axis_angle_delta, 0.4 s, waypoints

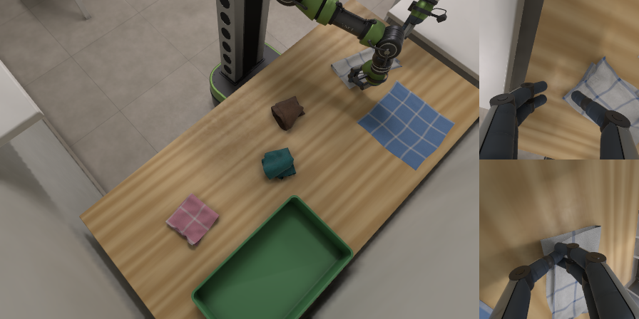R 508 -58 808, -42 13 -90, -86 27 44, 0, tips 0 -2 144, 12 2 145, -12 -1 146. L 531 209 851, -1 4 -100, 21 -98 -4, 37, tips 0 27 145, 12 -26 147, -12 -26 147. Base. Camera 640 -835 1750, -22 24 -94, 72 69 1

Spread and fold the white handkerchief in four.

right position: 1.0 -0.4 -0.2; rotation: -0.28 -0.96 0.03 15.1; gripper: 2.3; thumb: 0.0 -1.8 0.2; index: 0.0 1.8 0.2; middle: 0.0 2.0 0.1
left position: 0.0 0.0 0.0; gripper: 3.7; thumb: 0.0 0.1 0.0; index: 0.0 0.0 0.0; middle: 0.0 0.0 0.0
base: 0.0 0.0 0.0
